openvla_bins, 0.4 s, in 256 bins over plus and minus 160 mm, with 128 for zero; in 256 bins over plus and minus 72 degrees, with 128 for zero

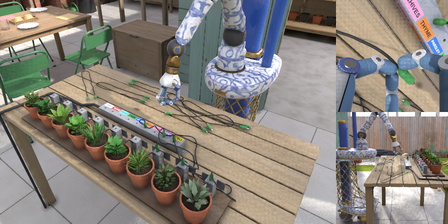R -8 -34 1124, -17 90 41, -96 -24 14, 5, tips 0 -1 132, 15 9 132, -12 7 131. Base. Camera 736, -1 -81 -58

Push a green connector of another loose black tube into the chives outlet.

115 130 100 105 156 151 0 128 130 127 125 126 127 130 127 127 128 128 128
